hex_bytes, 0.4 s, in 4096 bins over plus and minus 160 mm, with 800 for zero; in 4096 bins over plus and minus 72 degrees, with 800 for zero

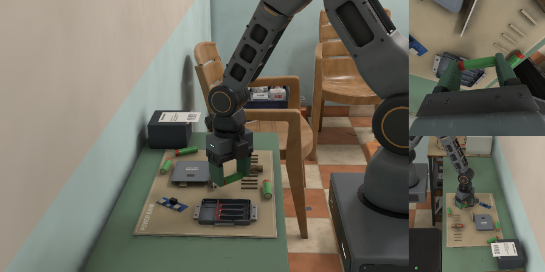R 39 557 1067, 0 100 1, 82 -1 57, 64. Base. Camera 620, -1 40 92, 100 4 0

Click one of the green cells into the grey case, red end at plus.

5676938677FC7F9B836CF800800800
